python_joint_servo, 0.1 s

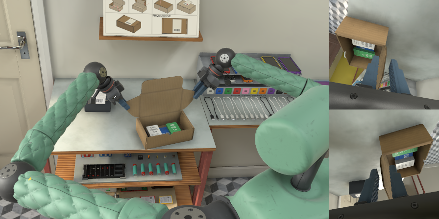R joints 76 46 -73 93 107 -72 -45, 847 -163 151, -1 59 -81, -100 4 3, 20. L joints 71 43 -65 91 103 -78 -47, 853 154 150, -4 -58 -81, 100 -1 -4, 20. Torso joints 625. Base. Camera -292 509 1062, 72 -34 -61, -36 -93 8
right.servo_j([1.331, 0.811, -1.275, 1.631, 1.863, -1.255, -0.786])
right.gripper.move(0.020)
left.servo_j([1.244, 0.756, -1.138, 1.596, 1.801, -1.361, -0.814])
left.gripper.move(0.020)
torso.move(0.625)
base.move(0.000, 0.000, 0.000)

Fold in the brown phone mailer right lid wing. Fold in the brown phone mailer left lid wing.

right.servo_j([1.331, 0.811, -1.275, 1.630, 1.863, -1.255, -0.787])
right.gripper.move(0.019)
left.servo_j([1.242, 0.757, -1.136, 1.596, 1.803, -1.359, -0.816])
